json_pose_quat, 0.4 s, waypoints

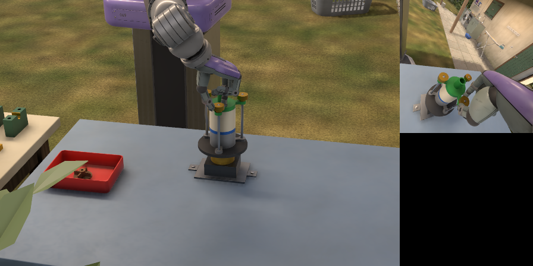R 605 408 1000, -1 0 -100, -79 61 0, 1, tips 17 33 121, 16 64 122, 7 34 82, -9 30 75, -17 31 65. Base. Camera 1735 777 1561, -83 -30 -47, -33 94 -2
{"arm": {"position": [0.605, 0.408, 1.000], "rotation": [0.003, 0.440, -0.898, 0.000], "gripper": 0.001, "thumb": [0.017, 0.033, 0.121], "index": [0.016, 0.064, 0.122], "middle": [0.007, 0.034, 0.082], "ring": [-0.009, 0.030, 0.075], "little": [-0.017, 0.031, 0.065]}, "base": [0.000, 0.000, 0.000]}

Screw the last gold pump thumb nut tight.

{"arm": {"position": [0.605, 0.409, 1.000], "rotation": [0.000, 0.334, -0.943, -0.001], "gripper": 0.000, "thumb": [0.019, 0.064, 0.104], "index": [0.021, 0.032, 0.109], "middle": [0.007, 0.032, 0.075], "ring": [-0.009, 0.029, 0.068], "little": [-0.016, 0.031, 0.059]}}
